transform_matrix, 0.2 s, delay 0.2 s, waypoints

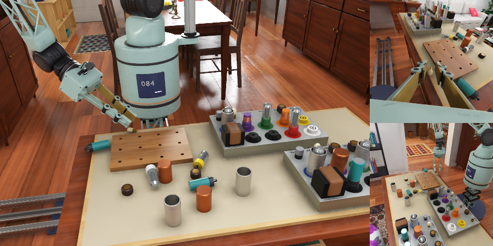R 472 -106 69, 41 70 -58, 86 -50 0, 28. Base. Camera 1453 -40 617, -85 12 -52, 16 99 -3
matrix: 0.295 0.864 0.409 0.472 0.504 -0.504 0.702 -0.106 0.812 -0.001 -0.584 0.069; gripper: 0.028
base: 0.000 0.000 0.000

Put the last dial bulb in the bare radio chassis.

matrix: 0.298 0.869 0.395 0.475 0.506 -0.495 0.707 -0.105 0.810 -0.011 -0.587 0.051
